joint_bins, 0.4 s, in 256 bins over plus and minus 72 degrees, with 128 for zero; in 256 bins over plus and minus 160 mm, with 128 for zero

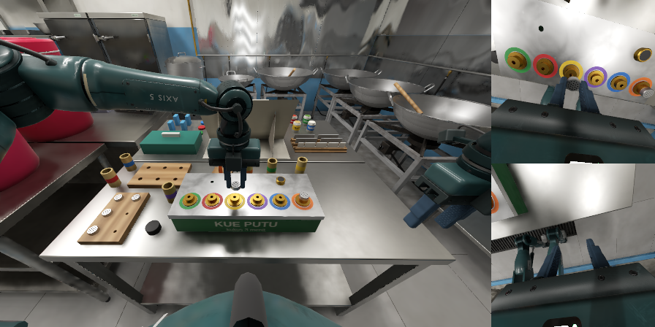R joints 109 86 -86 131 -74 106 -133, 296 -341 195, -1 0 -100, 0 -100 0, 50. L joints 114 19 -106 99 -69 80 -105, 420 30 166, 1 1 -100, 0 -100 -1, 25. Torso joints 307. Base. Head 1 38. Camera 116 1 468, 79 1 -62, 1 -100 0

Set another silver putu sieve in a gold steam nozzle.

128 128 128 128 128 128 128 116 123 101 132 105 129 129 133 0 128 128 128 128 128 128
